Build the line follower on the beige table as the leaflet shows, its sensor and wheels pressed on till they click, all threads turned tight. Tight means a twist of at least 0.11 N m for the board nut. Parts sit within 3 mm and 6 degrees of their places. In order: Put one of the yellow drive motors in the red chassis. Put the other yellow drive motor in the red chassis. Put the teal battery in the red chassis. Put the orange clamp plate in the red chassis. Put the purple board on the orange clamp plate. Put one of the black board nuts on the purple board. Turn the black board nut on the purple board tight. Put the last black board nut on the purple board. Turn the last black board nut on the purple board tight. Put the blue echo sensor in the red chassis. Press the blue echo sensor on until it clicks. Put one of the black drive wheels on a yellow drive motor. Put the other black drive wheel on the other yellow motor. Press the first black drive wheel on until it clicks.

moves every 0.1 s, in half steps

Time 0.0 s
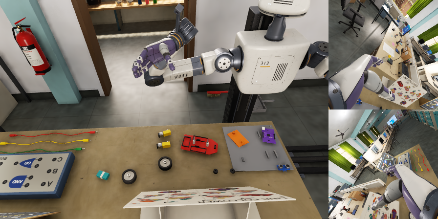C544 R488587385495521402400504506096t515488623i521606624m504606625r487607622l472604602e479644460 L634607336408528471463467587096t515512623i521394624m504394625r487393622l472396602e709656390

hold
R500498500 L500498500
R500490500e500490500 L500490500e500490500
R500480500e500480500 L500480500e500480500
R500470500e500472500 L500470500e500470500
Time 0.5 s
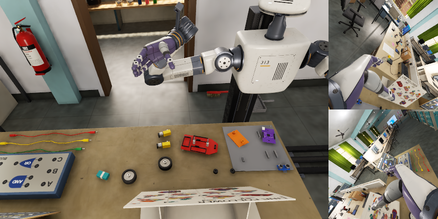C544 R488585384495521402400504506096t515488623i521606624m504606625r487607622l472604602e479642460 L634605336408528471463467587096t515512623i521394624m504394625r487393622l472396602e709654390

R500464500e500464500 L500464500e500464500
R500454500e500454500 L500454500e499454498
R500446500e499444503 L500446500e498448497
R501446502e499444503 L500446500e498448497
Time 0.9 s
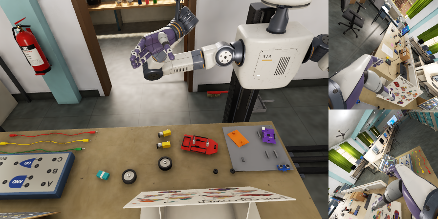C544 R488576384495521402400504506096t515488623i521606624m504606625r487607622l472604602e479633460 L634596336408528471463467587096t515512623i521394624m504394625r487393622l472396602e708646389

R501452502e498452501 L501452502e499454498
R500458500e500458500 L500458500e500458500
R499458498e500458500 L500458500e500458500
R499460498e500460500 L500460500e500458500
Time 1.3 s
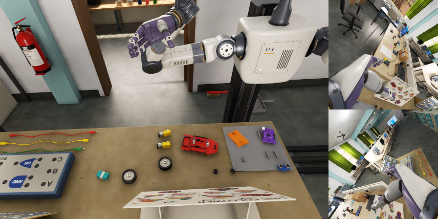C544 R488567384495521402400504506096t515488623i521606624m504606625r487607622l472604602e479624461 L634587336408528471463467587096t515512623i521394624m504394625r487393622l472396602e708637389

R500460500e500460500 L500460500e500460500
R500460500e500460500 L500458500e500460500
R500458500e500458500 L500458500e500458500
R500458500e500460500 L500458500e500458500
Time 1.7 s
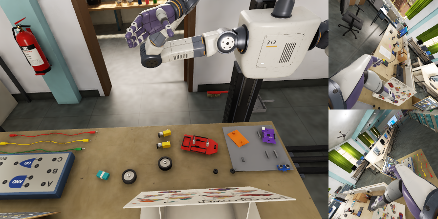C544 R488559384495521402400504506096t515488623i521606624m504606625r487607622l472604602e479616461 L634579336408528471463467587096t515512623i521394624m504394625r487393622l472396602e708629389

R500458500e500460500 L500460500e501458502
R500456500e500456500 L500456500e500456500
R500460500e500460500 L500460500e501460502
R500456500e500456500 L500456500e500456500
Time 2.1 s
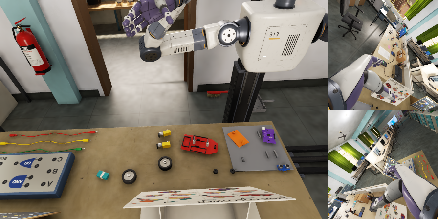C544 R488550384495521402400504506096t515488623i521606624m504606625r487607622l472604602e479607461 L634571336408528471463467587096t515512623i521394624m504394625r487393622l472396602e708621389

R500454500e500454500 L500454500e500454500
R500454500e500456500 L500454500e500454500
R500456500e500456500 L500456500e500456500
R500456500e500456500 L500456500e500456500
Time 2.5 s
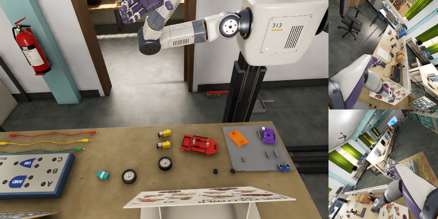C544 R488541384495521402400504506096t515488623i521606624m504606625r487607622l472604602e479598461 L634562336408528471463467587096t515512623i521394624m504394625r487393622l472396602e708612389

R500456500e500456500 L500456500e500456500
R500456500e500458500 L500456500e500456500
R500456500e500456500 L500456500e500456500
R500458500e500458500 L500458500e500458500
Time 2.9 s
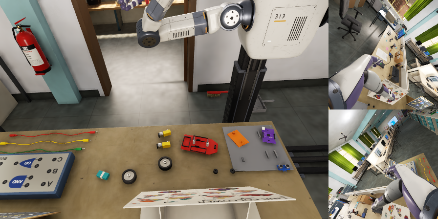C544 R488533384495521402400504506096t515488623i521606624m504606625r487607622l472604602e479590461 L634553336408528471463467587096t515512623i521394624m504394625r487393622l472396602e708603389

R500458500e500460500 L500458500e500458500
R500456500e500458500 L500456500e500456500
R500458500e502458499 L500458500e501458502
R500464500e501466497 L500464500e503462505
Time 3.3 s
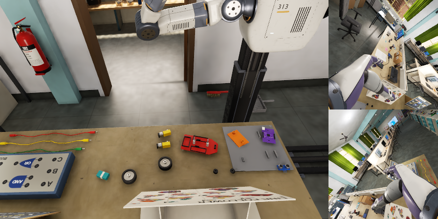C544 R488524384495521402400504506096t515488623i521606624m504606625r487607622l472604602e479581461 L634545336408528471463467587096t515512623i521394624m504394625r487393622l472396602e708594389

R500474500e503476496 L500474500e503472505
R500484500 L500484500
hold
R500498500
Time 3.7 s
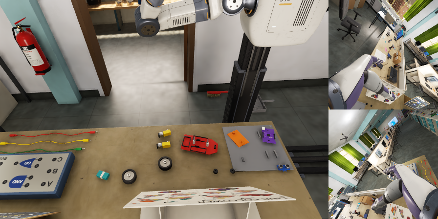C544 R488521385495521402400504506096t515488623i521606624m504606625r487607622l472604602e479578460 L634541336408528471463467587096t515512623i521394624m504394625r487393622l472396602e709591390

hold
hold
hold
B500499500
B500493500
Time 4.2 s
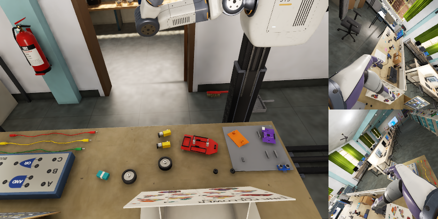C544 R488521385495521402400504506096t515488623i521606624m504606625r487607622l472604602e479578460 L634541336408527471463467587096t515512623i521394624m504394625r487393622l472396602e708591390

B500483500
B500471500
L488498500 B500460499
B500451499
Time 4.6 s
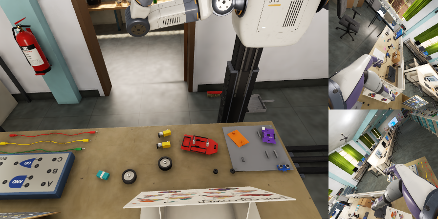C544 R475520385495521402400504506096t515488623i521606624m504606625r487607622l472604602e468578460 L621541336408527471463467587096t515512623i521394624m504394625r487393622l472396602e698591390

B500444499
B500438500
B500433500
B501430500
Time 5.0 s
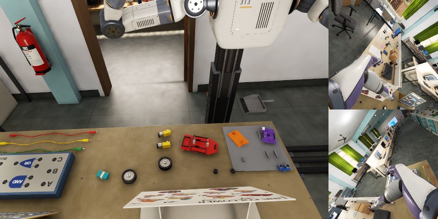C544 R449520385495521402400504506096t515488623i521606624m504606625r487607622l472604602e443578461 L594541336408527471463467587096t515512623i521394624m504394625r487393622l472396602e672590390

B501430499
B500431499
B500435499
B500440499
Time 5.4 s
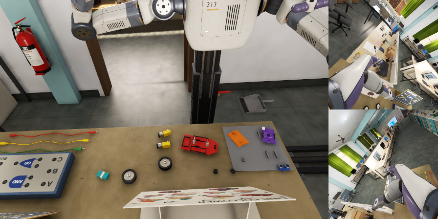C544 R418521386495521402400505506096t515488623i521606624m504606625r487607622l472604602e414578461 L564541336408528472463467587096t515512623i521394624m504394625r487393622l472396602e643590390

B500447499
B501454500
B501465500
B500475500
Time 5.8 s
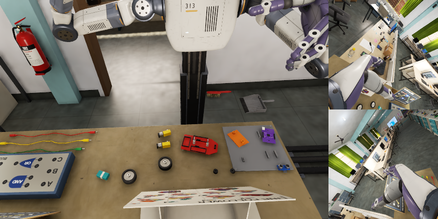C544 R400521386495521402400505506096t515488623i521606624m504606625r487607622l472604602e394578461 L546541336408528472463467587096t515512623i521394624m504394625r487393622l472396602e623590390

B500486500
hold
hold
hold
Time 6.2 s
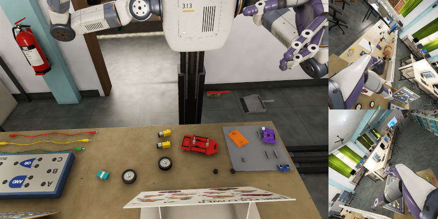C544 R400520386495521402400504506096t515488623i521606624m504606625r487607622l472604602e391578461 L545541336408527472463467587096t515512623i521394624m504394625r487393622l472396602e620590390

hold
hold
hold
hold
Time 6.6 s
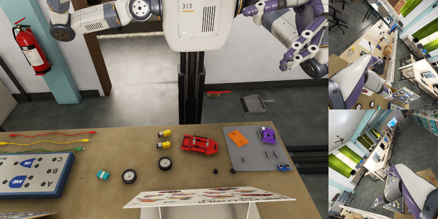C544 R399521386495521402400504506096t515488623i521606624m504606625r487607622l472604602e391578461 L544541336408528472463467587096t515512623i521394624m504394625r487393622l472396602e620590390

hold
hold
hold
hold
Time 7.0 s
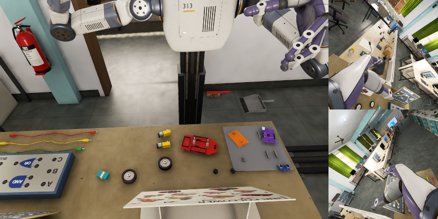C544 R399521386495521402400504506096t515488623i521606624m504606625r487607622l472604602e391578461 L545541336408528472463467587096t515512623i521394624m504394625r487393622l472396602e620590390

hold
Li498500500m500512501r500507501l500501500
Li496500500m500543488r500533498l502518507
Li495500500m501559464r502562474l505549500
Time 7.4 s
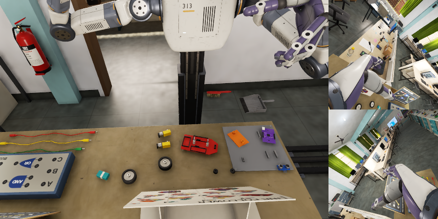C544 R399521386495521402400504506096t515488623i521606624m504606625r487607622l472604602e391578461 L545541336408528472463467587088t515512623i518395624m504423621r487414622l473406607e620590390

Lm502545454r502556453l507563475
Li498500500m502521464r503532451l505546452
Lm501505484l503518460
Lm501502493r500501490l500500480
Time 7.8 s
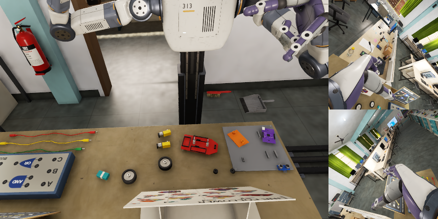C544 R399521386495521402400504506096t515488623i521606624m504606625r487607622l472604602e391578461 L545541336408528472463467587072t515512623i516395624m506456578r490460570l478462564e620590390

Lm500500496l501500496
Rm500499500 Lm500500497r500500498l501500498
Ri498500500m500488501r500494501l500499500 Ll501500498
Ri496500500m500457488r500467498l502482507 Lr500500498l500499498
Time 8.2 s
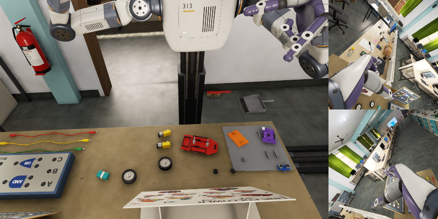C544 R399521386495521402400504506096t515488623i520606624m504599626r487603622l472603603e391578461 L545541336408528472463467587072t515512623i516395624m506456575r490460568l479462561e620590390

Ri495500500m502442464r502438474l505451500 Lr500500498
Rm502455454r502444453l507437475
Ri498500500m502479464r503468451l505454452 Lr500499499
Rm501495484r502492471l503482460
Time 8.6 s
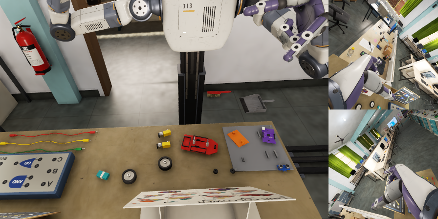C544 R399521386495521402400504506072t515488623i516604624m506545580r490540575l479537572e391578461 L545541336408528472463467587072t515512623i516395624m506456575r490460567l479461560e620590390

Rm500498493r500499490l500500480
Rm500500496l501500496
Rm500500497r500501496l501501497
Rr500500498l501500498e501506490
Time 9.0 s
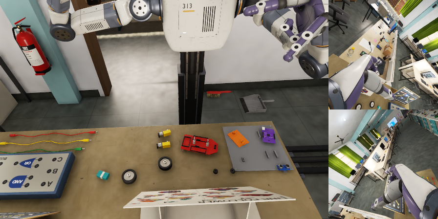C544 R399521386495521402400504506072t515488623i516605624m506544575r490540568l479538561e391578461 L545541336408528472463467587072t515512623i516395624m506456575r490460566l479461560e620590390

Rr500500498l500501498e503510480
Rr500500499e503512477
Re503512477
R499500498t500503501i500497501e504514475 L500502500t500497501i500503501
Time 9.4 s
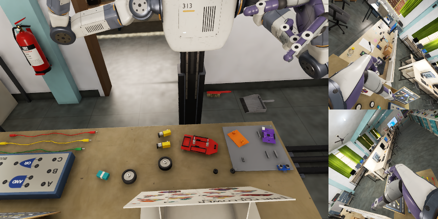C544 R399521386495521402400504506072t515488623i516605624m506544575r490540567l479539560e392580458 L545541336408528472463467587072t515512623i516395624m506456575r490460566l479461560e620590390

R504510482505498509500t500512501i499489501e501512490 L507518492495498496500t500488501i499511501
R509524458513494518500i499489501 L518540479490496487500i499511501
R517544433521488529500t500504501i500494501r500500499 L530570464483494478500t500496501i500506501
R524560416528484537500t500514501i501484501m500500498r500500498l500500498 L538592458478492469500t500486501i501516501m500500498r500500498l500500498
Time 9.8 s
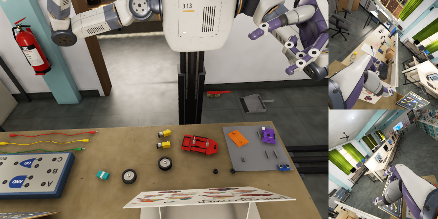C544 R401527377496530405400490501057t515497625i515595626m506544575r490540566l479539560e392581457 L549551331412534467458478588057t515503625i515405626m506456575r490460566l479461560e623594393

R531578404530478545500t500505501i500495501m500500499r500500499l501500500 L545612458476494461500t500495501i500505501m500500499r500500499l500500499
R536590401532476549500t500517500i500485500m500500498r500500498l500500499 L549624465473496453500t500483500i500515500m500500498r500500498l500499498
R543600409533474550500t500495499i500508499m500500501r500500501l500500501 L549632477473500449500t500505499i500492499m500500501r500500501l501500501e564542569
R548606418533472550500i500508499 L549636489473504444500i500492499e565536574
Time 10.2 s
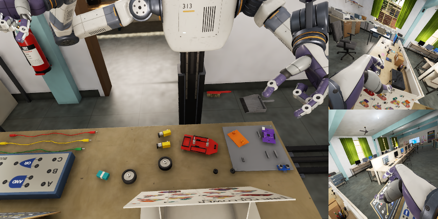C544 R409545359498549413410461480043t515507625i515586626m506544573r490540565l479539559e392583458 L559576325427554458454508589043t515493625i515414626m506456573r490460565l479461559e634604404

R551612428530468550500 L547636501475508443500e564528576
R555616435530468550500 L544638512476512440500e559522577
R559620446528466549500 L539636524477516439500e557512576
R562622456527466547500e498484497 L537636537481520437500
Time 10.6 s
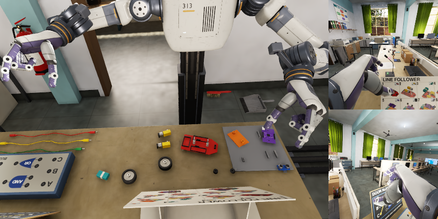C544 R420569347497565424435441452053t515501625i515593625m506544574r490540566l478539559e391579460 L568604328449572453472538588053t515499625i515407625m506456574r490460566l479461560e646608419

R564624466526464545500e501512493 L533632550483526438500
R566624474525462544500 L529630559483530438500
R568626487523460540500 L525624569484534440500
R569626496522460538500 L520620580488538442500
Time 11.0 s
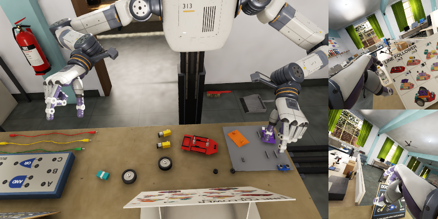C544 R433594343494575434469436430053t515501625i515593625m506544574r490540566l478539559e392584458 L575629340473583452511552585053t515499625i515407625m506456574r490460566l479461560e655607433

R570624506520460539500 L519614590489540444500
R573624516519458538500 L518612600490544446500
R575622527517456534500 L514604607492546449500
R573618535516454532500 L515596611495548455500e532458544
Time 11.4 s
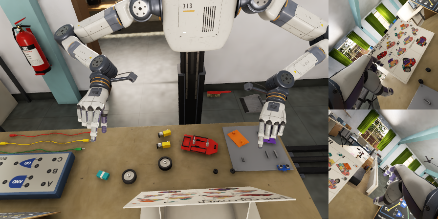C544 R447619347492581442507442419053t515501625i515593625m506544574r490540566l478539559e394591458 L578651360490587452553546572053t515499625i515407625m506456574r490460566l479461560e662603445

R573616544515454531500 L512584610496546461500
R573612553514454529500 L511572604497544467500
R574608562512452525500 L506554588499536473500
R572604570511452524500 L506538568499528482500
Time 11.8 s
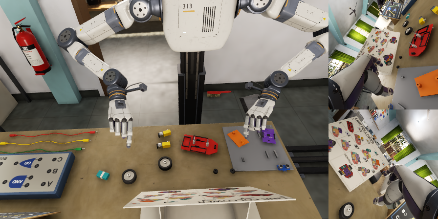C544 R461640358493584447543454422053t515501625i515593625m506544574r490540566l478539559e395596460 L580663379496588452579533552053t515499625i515407625m506456574r490460566l479461560e666596452

R568600576512452521500e503506505 L504520539501516490500
R570594582511452519500e502506503 L502510515
R563582584509454516500e503506505 L501502502502502499500
R556570579507458512500e503508505
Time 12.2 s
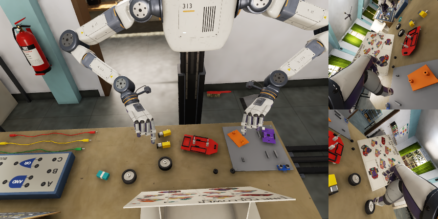C544 R475658374498587451570466438053t515501625i515593625m506544574r490540566l478539559e396598461 L581665382496588453582530548053t515499625i515407625m506456574r490460566l479461560e667594454

R545552567505466509500e502504503
R533540555503474505500e501502502
R519524533502484503500
R508510514
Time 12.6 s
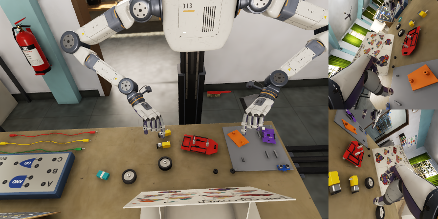C544 R481665384503588452581470449053t515501625i515593625m506544574r490540566l478539559e396599462 L581665382496588453582530548053t515499625i515407625m506456574r490460566l479461560e667594454

hold
R500500500
hold
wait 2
R501498502507514496500
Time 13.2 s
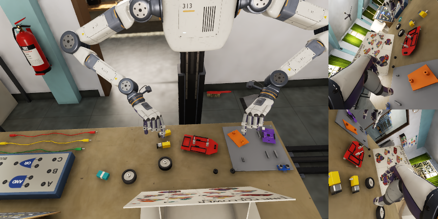C544 R481665384503588452581470449053t515501625i515593625m506544574r490540566l478539559e396599462 L581665382496588453582530549053t515499625i515407625m506456574r490460566l479461560e667594454

R504494503513530495500
R507494508518546492500
R510496513521556488500
R510498517523562484500
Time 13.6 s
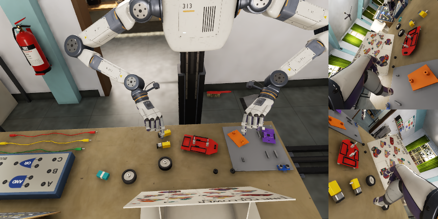C544 R481665386496593463562473426053t515501625i515593625m506544574r490540566l478539559e399605463 L581665382496588453582530549053t515499625i515407625m506456574r490460566l479461560e667594454

R509500520522564483500
R510502522519566480500
R512502525518566479500
R510504526515564478500e559570531
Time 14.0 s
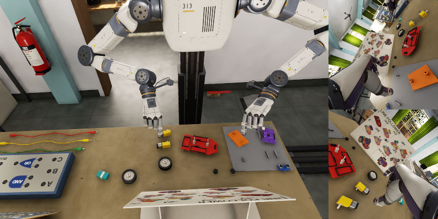C544 R483665390496597476526478406053t515501625i515593625m506544574r490540566l478539559e408619468 L581665382496588453582530549053t515499625i515407625m506456574r490460566l479461560e667594454

R510506529511564475500e561564535
R510510529509566474500e566562543
R511512531506566474500e572560551
R511514531501566474500e576552558
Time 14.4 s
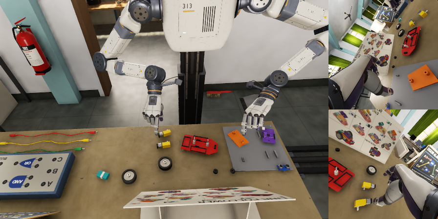C544 R486667396506599484474486404053t515501625i515593625m506544574r490540566l478539559e421631476 L581665382496588453582530549053t515499625i515407625m506456574r490460566l479461560e667594454

R511516531499564473500e578544561
R511520531496564472500e580536565
R510524529492564474500e580528565
R509528527489564476500e582522564
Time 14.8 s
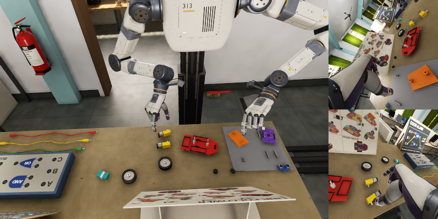C544 R488670402516596477434493425053t515501625i515593625m506544574r490540566l478539559e436638489 L581665382496588453582530549053t515499625i515407625m506456574r490460566l479461560e667594454

R509534527486566476500e583516561
R508540526484564479500e580512556
R506544519483558482500e573506544
R505548513486542487500
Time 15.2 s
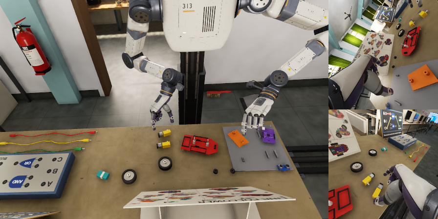C544 R489677406517590460408499460053t515501625i515593625m506544574r490540566l478539559e452641500 L581665382496588453582530549053t515499625i515407625m506456574r490460566l479461560e667594454

R504544507492524493500
R501530502
hold
hold
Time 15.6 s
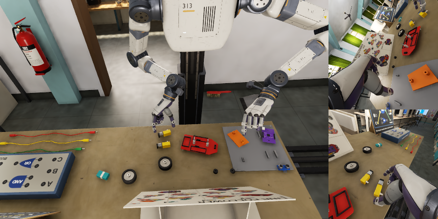C544 R490684407515588455405501470053t515501625i515593625m506544574r490540566l478539559e456641502 L581665382496588453582530549053t515499625i515407625m506456574r490460566l479461560e667594454

hold
R500506500
R499514498
R498518497
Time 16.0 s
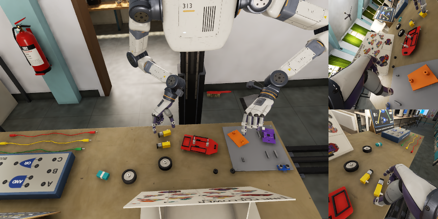C544 R489685407515588455405501470053t515501625i515593625m506544574r490540566l478539559e456641502 L581665382496588453582530549053t515499625i515407625m506456574r490460566l479461560e667594454

R500516496
R500516496
R500516496
R498514497
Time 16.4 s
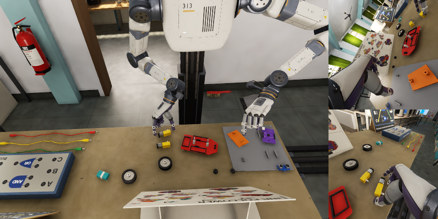C544 R489688406515588455405501470053t515501625i515593625m506544574r490540566l478539559e456641501 L581665382496588453582530549053t515499625i515407625m506456574r490460566l479461560e667594454

R499512498
R499510498
R499506498
hold
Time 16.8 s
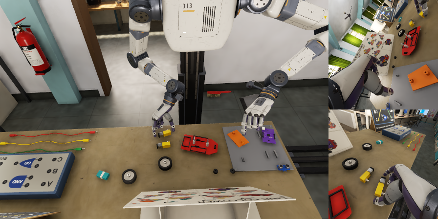C544 R489690406515588455405501470053t515501625i515593625m506544574r490540566l478539559e456641501 L581665382496588453582530549053t515499625i515407625m506456574r490460566l479461560e667594454

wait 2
Rt500510500i500489500
Rt500502500i500497500
Rt500507500i500493500m500500498r500501498l500500498
Rt500502500i500496500m500499500r500501500l501500500
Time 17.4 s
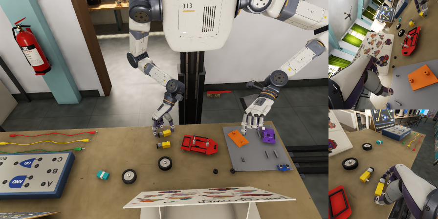C544 R489690406515588455405501470044t515506625i515587626m506544573r490540565l478539559e456641501 L581665382496588453582530549053t515499625i515407625m506456574r490460566l479461560e667594454

Ri500496500m500500501
Rt500502500i500497500m500500501r500500501l500500501
Ri500501500
hold
Rt500502500i500496500
Rt500508500i501489500m500500497r500500497l501501498
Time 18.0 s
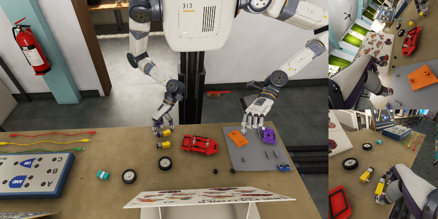C544 R489690406515588455405501470041t515508625i515584626m506544574r490541566l478539559e456641501 L581665382496588453582530549053t515499625i515407625m506456574r490460566l479461560e667594454

Rt500513499i501484499
Ri501487499m500500497r500500497l501501497
Rt501515498i501486498m500500497r500500497
Rt501515499m500500497r500500497l500500498
Rm500500497r500500497l500500498
Rt501511500i501489499m500500497r500500497l500500498
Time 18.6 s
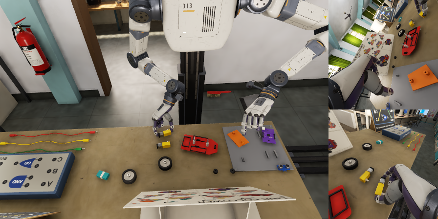C544 R489690406515588455405501470039t515509624i515582625m506544568r490541560l479540555e456641501 L581665382496588453582530549053t515499625i515407625m506456574r490460566l479461560e667594454

Rt501509500i500491500m500500497l500501498
Rt501508500i500493500m500500497r500501497l500501498
Rm500500497l500501498
Rt501511499i501490499l500501498
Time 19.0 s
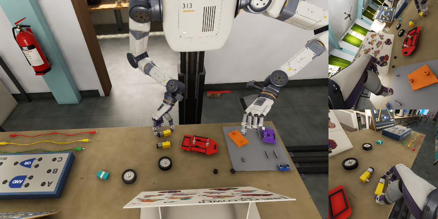C544 R489690406515588455405501470039t515509625i515582626m506544565r490541558l478541553e456641501 L581665382496588453582530549053t515499625i515407625m506456574r490460566l479461560e667594454

R502488499501496502500t500514499i501487499m500501498r499501498
R503466498501492502500t500515499i501486498e482498496
R506446494500478500500t500514499l500500499
R510436490500458500500t501512499i501487499r500501499
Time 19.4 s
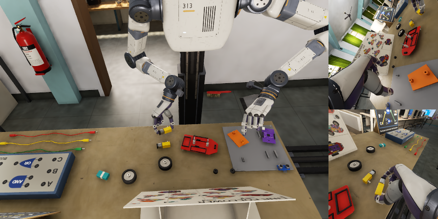C544 R490683405519588457408500460039t515509624i515582625m506545563r490542556l478542551e453641500 L581665382496588453582530549053t515499625i515407625m506456574r490460566l479461560e667594454

R516436484500442500500t501510499i501490499
R522440478500434500500t501509500i501491500r500501500e405478457
R526450474500434500500t500508500i501492500e405476441
R532456471500434500500t500507500i501494500m500500501r500500501l501500501e410474429
